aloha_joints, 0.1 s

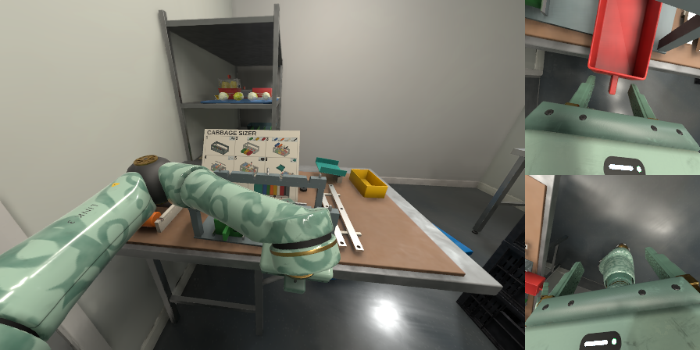R joints 160 62 -111 107 -112 138 -157, 453 -331 231, 0 0 -100, -50 -87 0, 110. L joints 115 26 -90 126 -150 123 71, 491 88 54, 43 11 -90, 27 -96 1, 60. Torso joints 154. Base. Head 25 25. Camera 239 39 397, 82 38 -42, 42 -91 0
[2.012, 0.459, -1.578, 2.204, -2.624, 2.151, 1.241, 0.54, 2.798, 1.086, -1.932, 1.865, -1.958, 2.408, -2.745, 1.00, 0.154, 0.000, 0.000, 0.000, 0.439, 0.438]

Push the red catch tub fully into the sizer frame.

[2.007, 0.464, -1.573, 2.201, -2.616, 2.147, 1.235, 0.18, 2.798, 1.086, -1.932, 1.865, -1.958, 2.408, -2.745, 1.00, 0.154, 0.000, 0.000, 0.000, 0.439, 0.438]
